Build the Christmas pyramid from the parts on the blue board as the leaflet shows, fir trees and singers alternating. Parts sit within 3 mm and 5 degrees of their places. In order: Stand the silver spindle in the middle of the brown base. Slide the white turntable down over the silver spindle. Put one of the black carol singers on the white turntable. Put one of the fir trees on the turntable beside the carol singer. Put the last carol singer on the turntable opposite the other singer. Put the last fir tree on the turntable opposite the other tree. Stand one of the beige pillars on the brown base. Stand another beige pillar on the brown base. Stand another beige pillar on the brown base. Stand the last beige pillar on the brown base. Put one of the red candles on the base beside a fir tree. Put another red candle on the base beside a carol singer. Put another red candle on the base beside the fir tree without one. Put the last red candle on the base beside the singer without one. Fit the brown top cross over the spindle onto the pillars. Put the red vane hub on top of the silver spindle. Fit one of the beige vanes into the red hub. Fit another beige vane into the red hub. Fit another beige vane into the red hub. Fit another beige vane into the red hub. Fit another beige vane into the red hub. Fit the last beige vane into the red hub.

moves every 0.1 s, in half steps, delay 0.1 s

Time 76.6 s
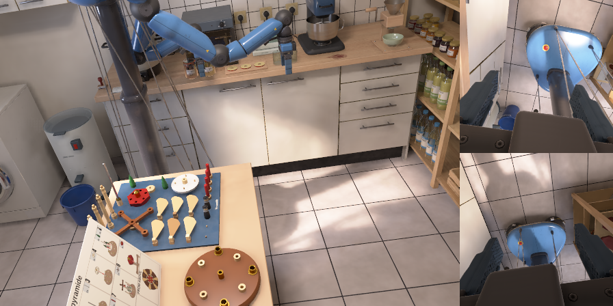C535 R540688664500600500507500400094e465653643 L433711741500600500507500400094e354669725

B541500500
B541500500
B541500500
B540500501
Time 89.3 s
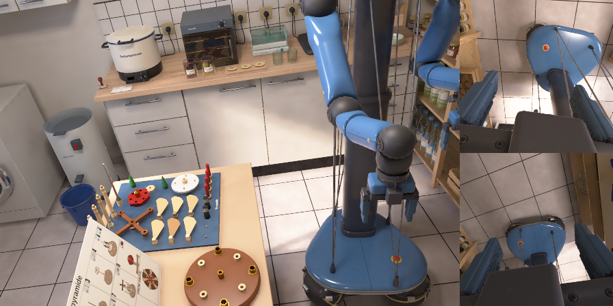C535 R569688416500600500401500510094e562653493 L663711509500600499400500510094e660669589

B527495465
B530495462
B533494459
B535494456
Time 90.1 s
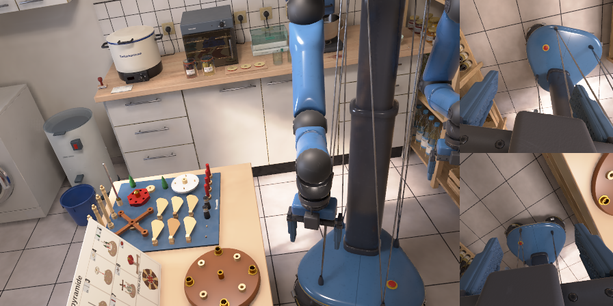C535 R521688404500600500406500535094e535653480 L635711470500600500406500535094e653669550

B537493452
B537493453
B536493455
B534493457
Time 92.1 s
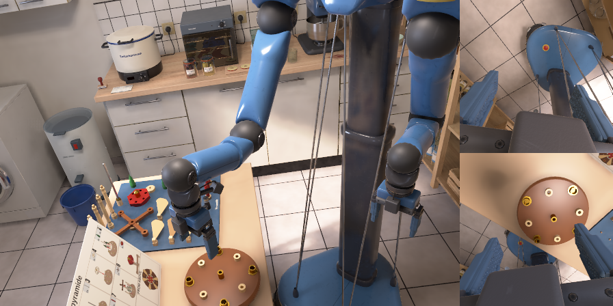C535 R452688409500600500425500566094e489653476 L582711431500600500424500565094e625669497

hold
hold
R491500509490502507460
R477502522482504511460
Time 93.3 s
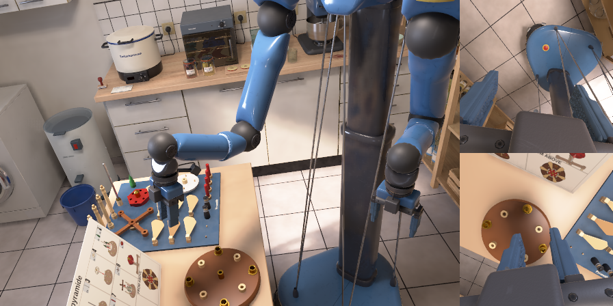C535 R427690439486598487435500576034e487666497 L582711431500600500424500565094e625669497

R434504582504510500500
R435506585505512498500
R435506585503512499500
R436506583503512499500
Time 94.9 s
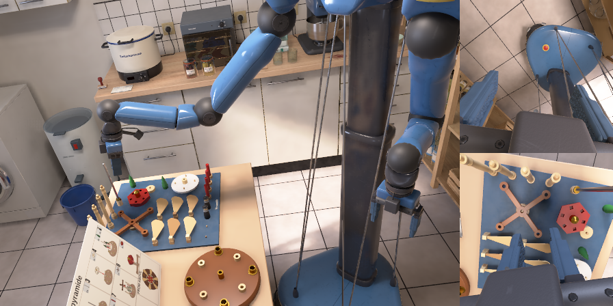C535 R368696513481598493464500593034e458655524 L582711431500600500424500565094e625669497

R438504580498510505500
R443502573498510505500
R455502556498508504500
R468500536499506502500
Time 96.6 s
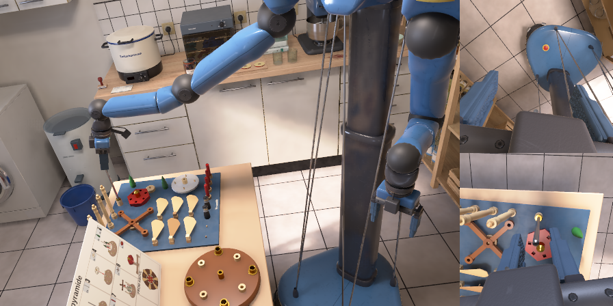C535 R350705533477597493473500596034e442636534 L582711431500600500424500565094e625669497

hold
hold
R500498500500500500466
hold
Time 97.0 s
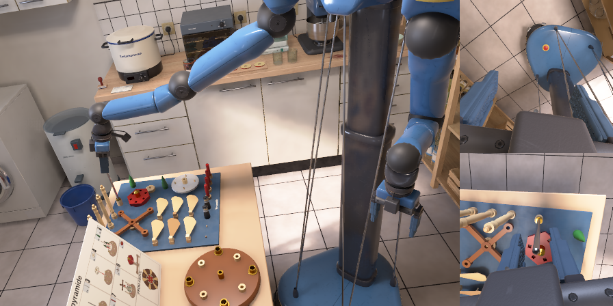C535 R349707532477597493473500596034e441633534 L582711431500600500424500565094e625669497

hold
hold
hold
hold
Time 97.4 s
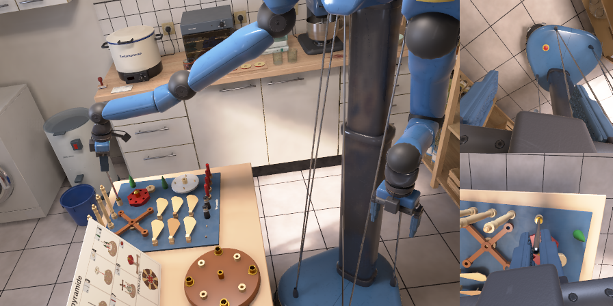C535 R349707532477597493473500596008e441633534 L582711431500600500424500565094e625669497

hold
hold
R502482501
R503464499
R503456499
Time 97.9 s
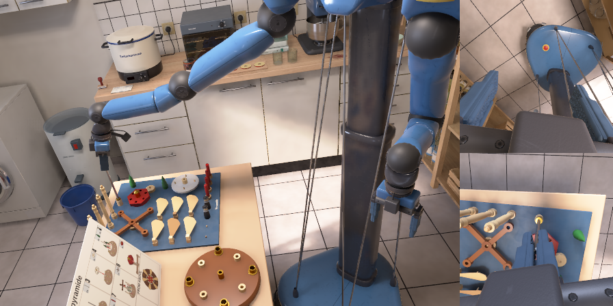C535 R349706532477597493473500596007e441634534 L582711431500600500424500565094e625669497

R507456494
R519464482500496500500
R534476467500494500500
R553480449500492500500
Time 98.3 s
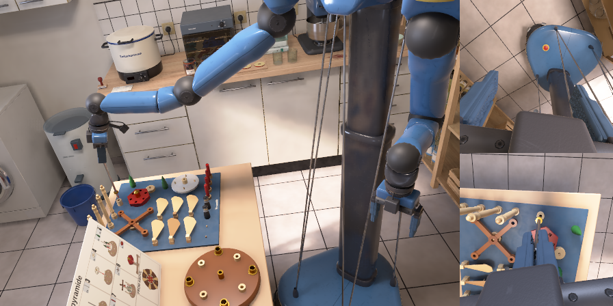C535 R351697531477597493472500596007e445640533 L582711431500600500424500565094e625669497

R569480435500488500500
R574480428500488500500
R577478427500488500500
R577478427500486500500
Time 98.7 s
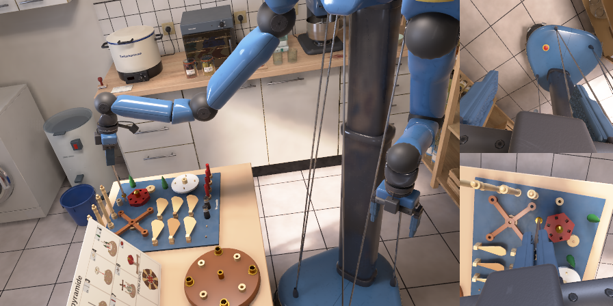C535 R365692517477597492465500594007e456653527 L582711431500600500424500565094e625669497

R575478426498486499500
R572478427497488501500
R572480427498488504500
R575480426498486505500
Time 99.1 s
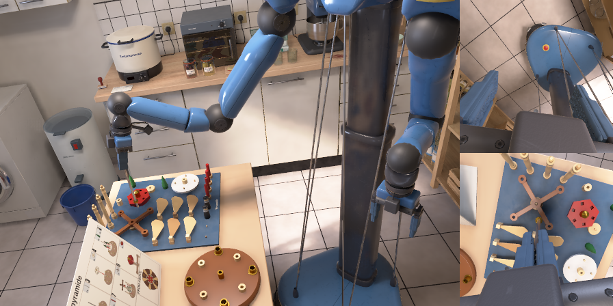C535 R382687501477597489456500590007e468662522 L582711431500600500424500565094e625669497

R576482424497486507500
R576488424498486505500
R576494424497486501500
R575502426498486499500
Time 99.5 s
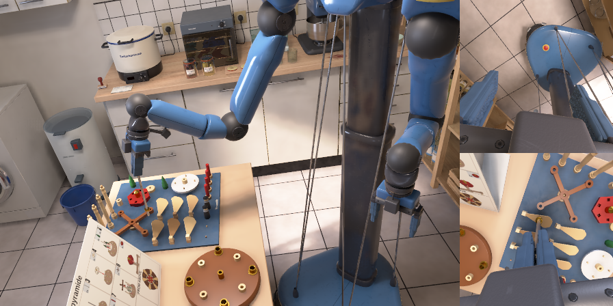C535 R399683485473595485447498585007e479668517 L582711431500600500424500565094e625669497

R575508426498486499500
R575512426498488499500
R577516427500488500500
R577518427500486500500
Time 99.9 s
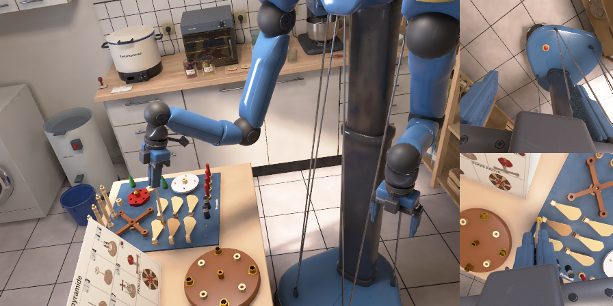C535 R415685468475595482439499579007e489672513 L582711431500600500424500565094e625669497

R575518426498486499500
R575520426499488497500
R577520427499488497500
R576520429499486497500
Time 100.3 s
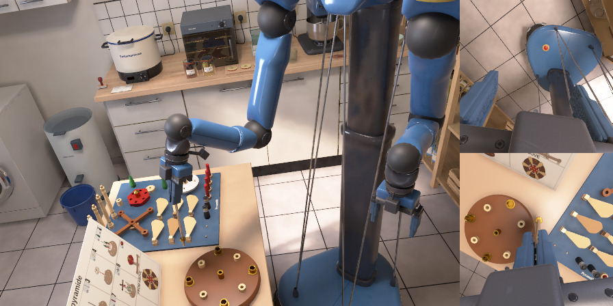C535 R433689452477595479431499573007e497674510 L582711431500600500424500565094e625669497

R574520433502486496500
R566518440505488494500
R556514448508490493500
R542510460
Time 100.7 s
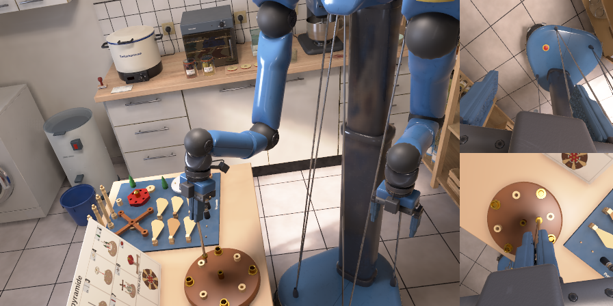C535 R449694437482596479424500566007e502674506 L582711431500600500424500565094e625669497

R528508471501496498500
R516504485501496498500
hold
hold
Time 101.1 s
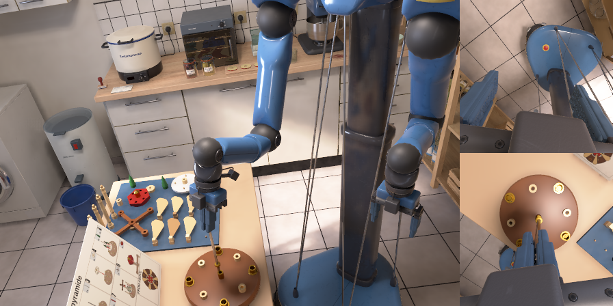C535 R456696430485597481422500563007e502673503 L582711431500600500424500565094e625669497

hold
R500506500
R502514501
R502516501
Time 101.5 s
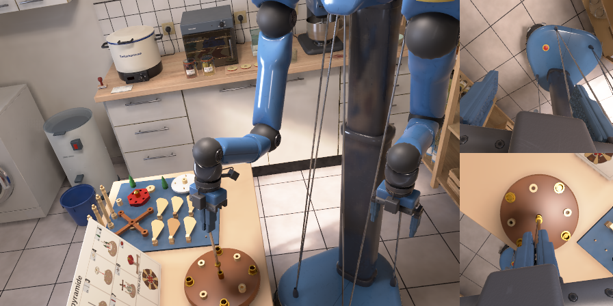C535 R456696430485597481422500562007e503673503 L582711431500600500424500565094e625669497

R500516500
R499518502
R501522503497500501500
R503522503497500503500
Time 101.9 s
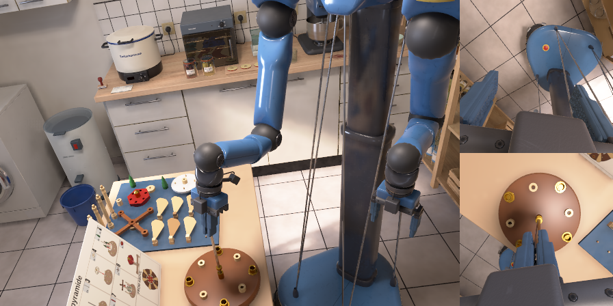C535 R456700430485597481422500562007e503674504 L582711431500600500424500565094e625669497

R504518506497500503500
R503508503
hold
hold
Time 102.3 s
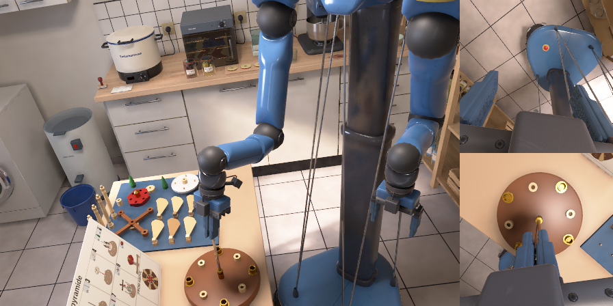C535 R457704431484596479422500562007e505675507 L582711431500600500424500565094e625669497

R500504500500500500500
hold
R500504500500500500521
hold
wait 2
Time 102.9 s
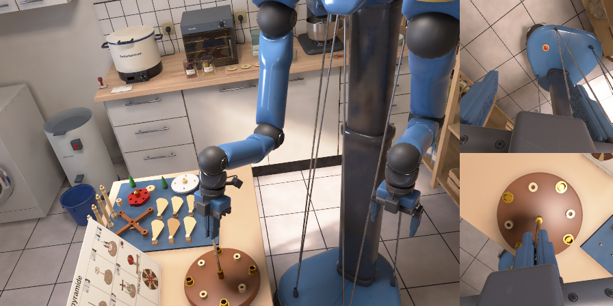C535 R457704431483596479422500562009e505675507 L582711431500600500424500565094e625669497

hold
hold
hold
hold
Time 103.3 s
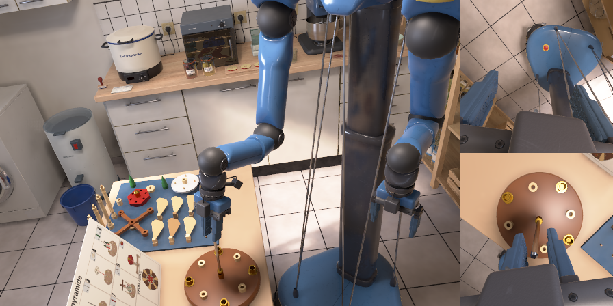C535 R457704431483596479422500562028e505675507 L582711431500600500424500565094e625669497

R503480503
R505462509
R507456510
R507460508
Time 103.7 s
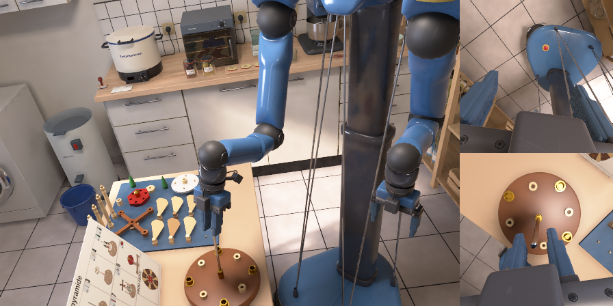C535 R457699432483596479422500562028e505675507 L582711431500600500424500565094e625669497

R506476505
hold
hold
hold
R493500516499500502514
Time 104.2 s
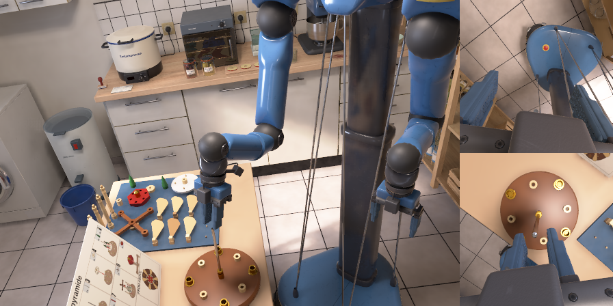C535 R458695433483596479422500562028e505675506 L582711431500600500424500565094e625669497

R487502538
R479508565497502503500
R473510584494502504500
R470510596493502506500
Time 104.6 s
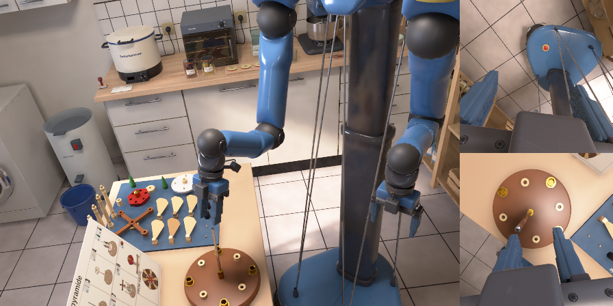C535 R456695441482596478422500563042e507676512 L582711431500600500424500565094e625669497

R468510600493502506500
R467512597495502506500
R467512597495502506500
R469512598496504505500
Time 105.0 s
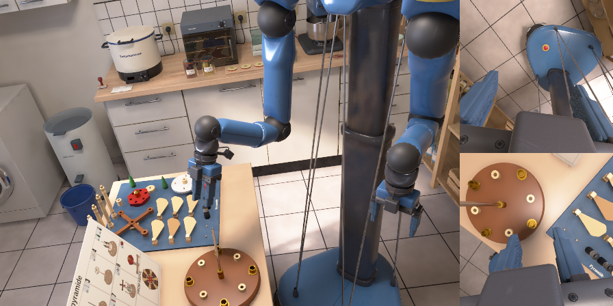C535 R449698463478594473423500564042e514679526 L582711431500600500424500565094e625669497

R469512598496504505500
R467518597495502506500
R467524597495502506500
R468530595495504506500
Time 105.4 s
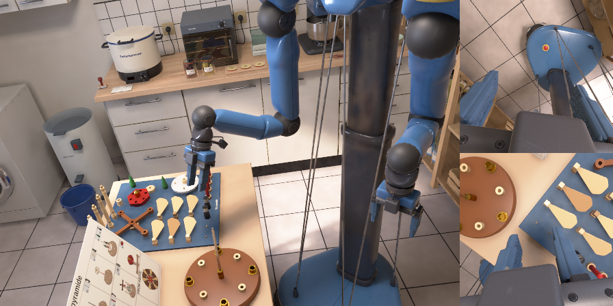C535 R441701485474591469424500565042e524679533 L582711431500600500424500565094e625669497

R469536593495504506500
R469544589495502506500
R470550585495502506500
R470552585495502506500
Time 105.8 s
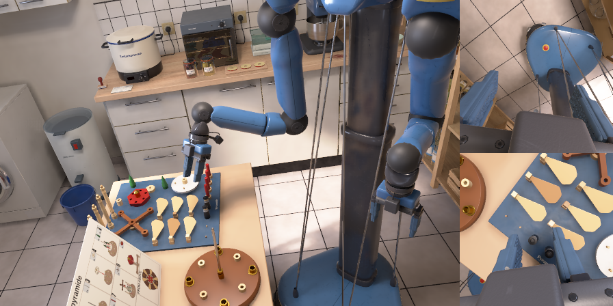C535 R435709506469588465425500567042e529679532 L582711431500600500424500565094e625669497

R471552588496502505500
R470552587496504505500
R470554585495504506500
R470554585495502506500
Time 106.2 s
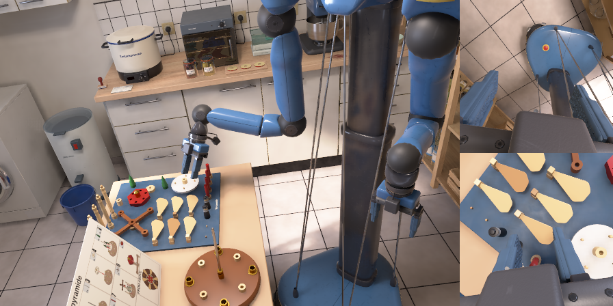C535 R428720525465585461427500568042e527679530 L582711431500600500424500565094e625669497

R472552586496502505500
R471548584496504505500
R474546576496504505500
R481536562498502504500
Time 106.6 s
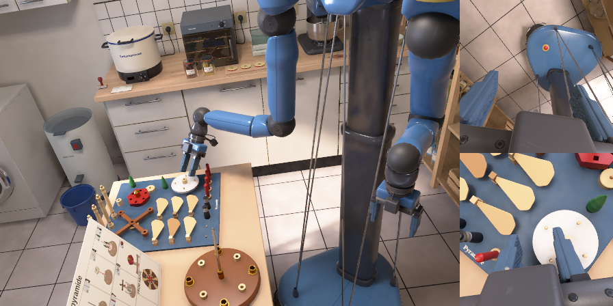C535 R422732544460582458428500569042e517679533 L582711431500600500424500565094e625669497

R488524541499500502500
R494510519
R498502505
hold
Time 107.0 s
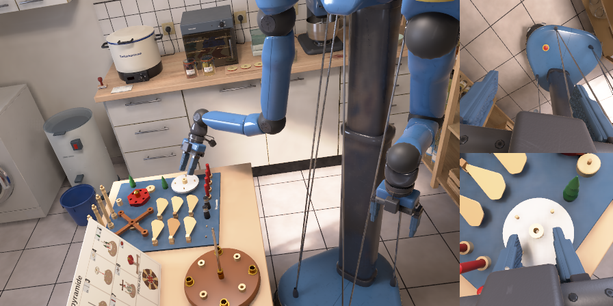C535 R419738553458580457428500570042e511679537 L582711431500600500424500565094e625669497

R501500498500502500500
hold
hold
R496508494
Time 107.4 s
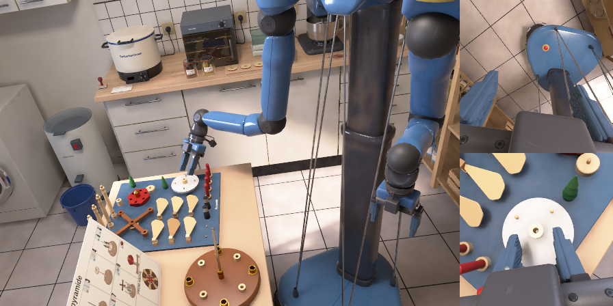C535 R419738553458580457429500570042e511679537 L582711431500600500424500565094e625669497

R492518488
R487524485499502502500
R486528483
R489526486
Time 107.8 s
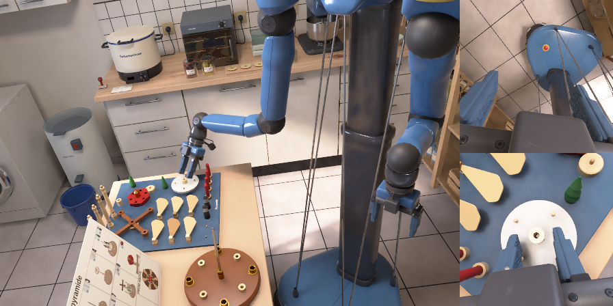C535 R417742551457580457429500571042e510679537 L582711431500600500424500565094e625669497

R492520490
hold
R498502499
hold
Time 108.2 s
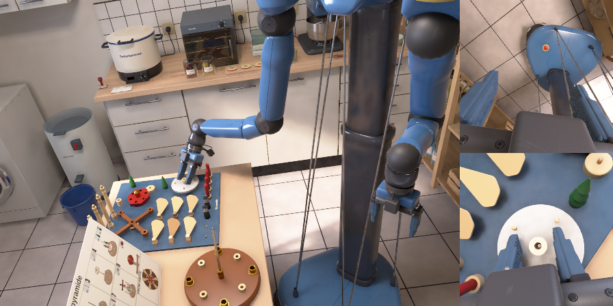C535 R415746549457580457429500571042e509679538 L582711431500600500424500565094e625669497

R500498500500500500460
R500498500500500500460
R500500500500500500460
hold
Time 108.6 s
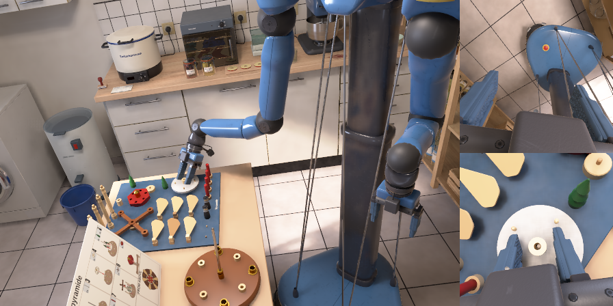C535 R415746549457580457429500571041e508679538 L582711431500600500424500565094e625669497

R500500500500500500466
hold
hold
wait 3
R500480500
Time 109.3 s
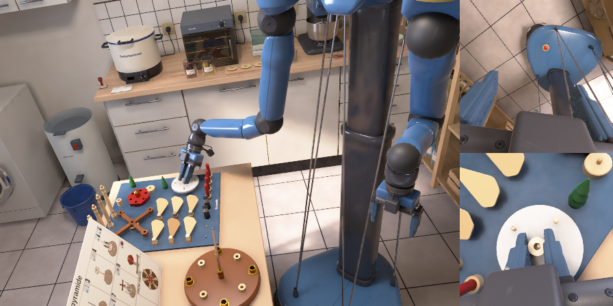C535 R415746549457580457429500571021e508679538 L582711431500600500424500565094e625669497

R502462496
R504456476
R511456452500498500500
R514454430
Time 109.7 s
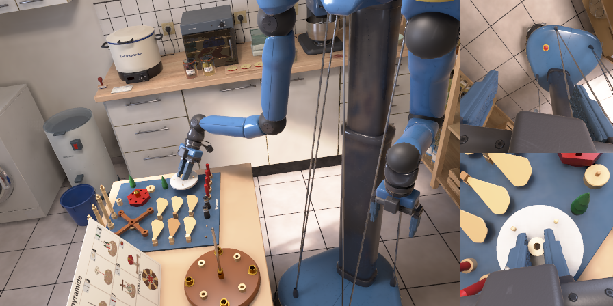C535 R416738545457580458429500571021e511679536 L582711431500600500424500565094e625669497

R516452411498496499500
R517452403
R518452403500496500500
R517452404
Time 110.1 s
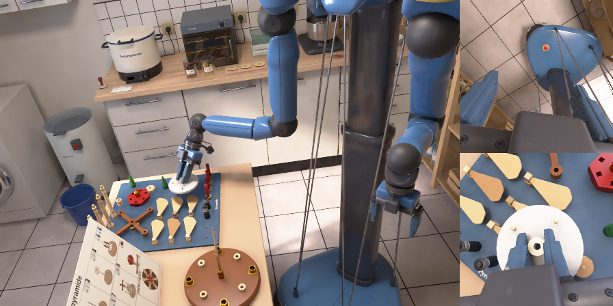C535 R419728526459580457428500569021e520680532 L582711431500600500424500565094e625669497

R517452404497496501500
R519454403497496501500
R519454403
R517452404498496499500
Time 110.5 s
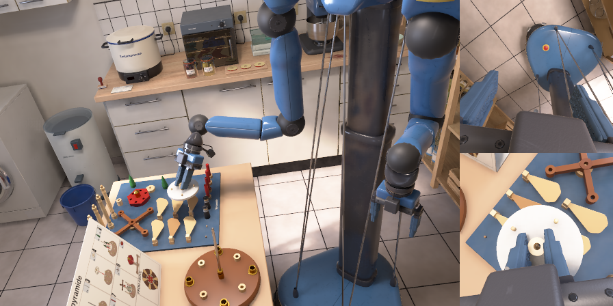C535 R424717504459580456426500568021e526679531 L582711431500600500424500565094e625669497

R517452403
R517452404500496500500
R517452404499496502500
R517454404498496499500
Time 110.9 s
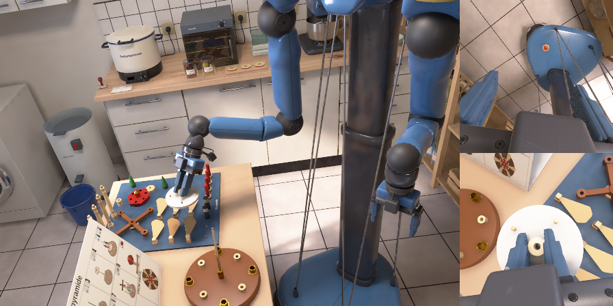C535 R427707483460580455425500566021e525679533 L582711431500600500424500565094e625669497

R517452403498496499500
R517452403500496500500
R518452405500496500500
R521454404498496499500
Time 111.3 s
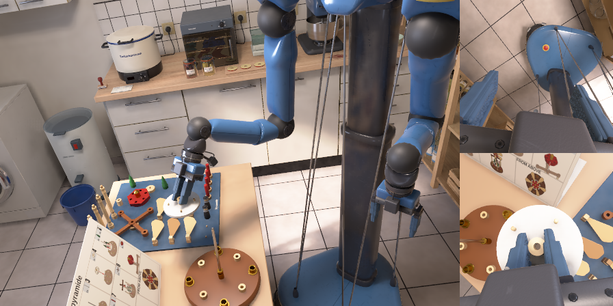C535 R431696461461580454423500564021e517679530 L582711431500600500424500565094e625669497

R527458405498496499500
R545468410500496500500
R561480418500496500500
R576494433
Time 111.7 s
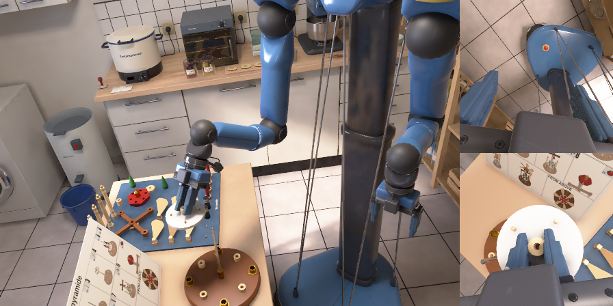C535 R439688440463580453422500562021e510678521 L582711431500600500424500565094e625669497

R583506452500496500500
R569510469
R547510484498498499500
R523506493
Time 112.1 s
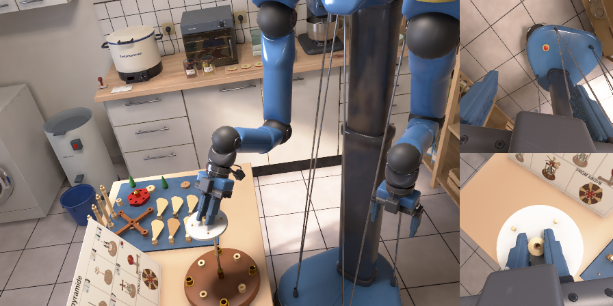C535 R455690431463580452420500561021e513678520 L582711431500600500424500565094e625669497

hold
hold
hold
R500508500
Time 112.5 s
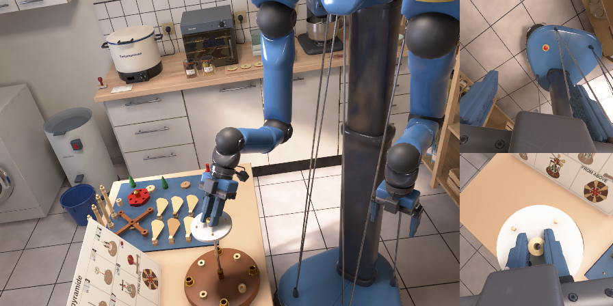C535 R457690430464580452420500560021e514679521 L582711431500600500424500565094e625669497

R500516500499500502500
R499518502
R499516502
R500510500
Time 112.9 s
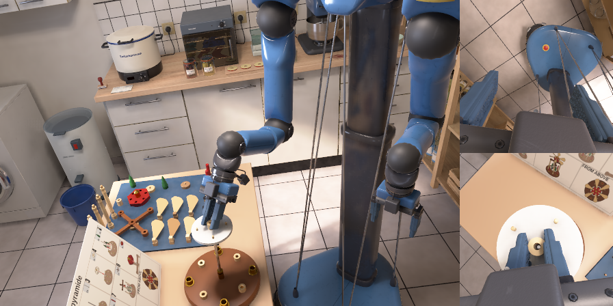C535 R457694430463579452420500560021e515679522 L582711431500600500424500565094e625669497

hold
hold
hold
R498512499
R495530498
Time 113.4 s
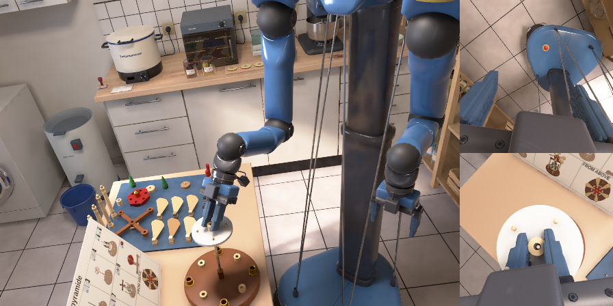C535 R457695430463579451420500560021e515679523 L582711431500600500424500565094e625669497

R495550498
R496564498
R498570499
R500570500
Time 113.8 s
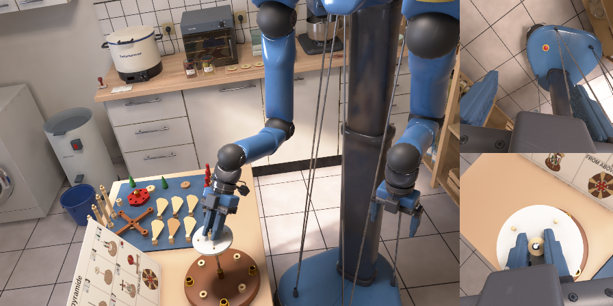C535 R456705429463579452420500560021e516679525 L582711431500600500424500565094e625669497

R500570500
R500570500
R499568502
R499566502
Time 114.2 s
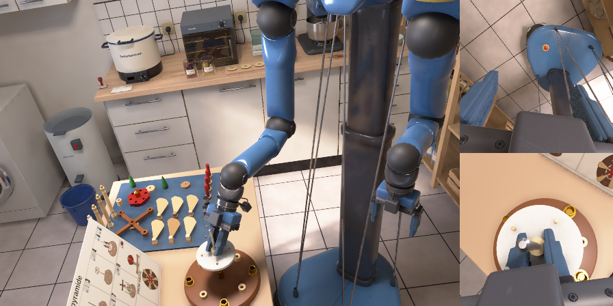C535 R456721429463579451420500560021e517679527 L582711431500600500424500565094e625669497

R500558500
R500546500
R502532501
R502524501
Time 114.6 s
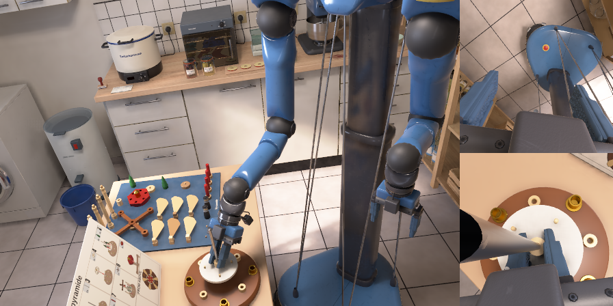C535 R455734429463579451420500560021e517679526 L582711431500600500424500565094e625669497

R500512500
hold
hold
hold
